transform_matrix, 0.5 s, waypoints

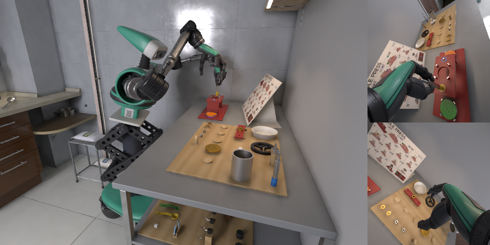R 472 -238 329, 5 0 -100, 100 0 5, 79, tips 15 0 124, 24 93 126, 7 94 125, -10 40 66, -21 39 60. L 559 234 194, 0 0 -100, -31 95 0, 7, tips 15 -35 124, 25 -56 126, 7 -57 124, -10 -43 56, -22 -42 51. Base. Camera 387 -1265 447, -5 94 -35, 100 5 0
right matrix: -0.002 0.999 0.054 0.472 1.000 0.002 0.000 -0.238 0.000 0.054 -0.999 0.329; gripper: 0.079; thumb: 0.015 0.000 0.124; index: 0.024 0.093 0.126; middle: 0.007 0.094 0.125; ring: -0.010 0.040 0.066; little: -0.021 0.039 0.060
left matrix: -0.950 -0.312 -0.001 0.559 -0.312 0.950 0.002 0.234 0.000 0.002 -1.000 0.194; gripper: 0.007; thumb: 0.015 -0.035 0.124; index: 0.025 -0.056 0.126; middle: 0.007 -0.057 0.124; ring: -0.010 -0.043 0.056; little: -0.022 -0.042 0.051
base: 0.000 0.000 0.000

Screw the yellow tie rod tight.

right matrix: -0.003 0.999 0.054 0.471 1.000 0.003 0.001 -0.238 0.000 0.054 -0.999 0.329; index: 0.024 0.094 0.125
left matrix: -1.000 -0.002 0.000 0.558 -0.002 1.000 -0.006 0.234 0.000 -0.006 -1.000 0.195; gripper: 0.000; thumb: 0.018 -0.048 0.120; index: 0.022 -0.048 0.122; middle: 0.006 -0.053 0.122; ring: -0.010 -0.044 0.056
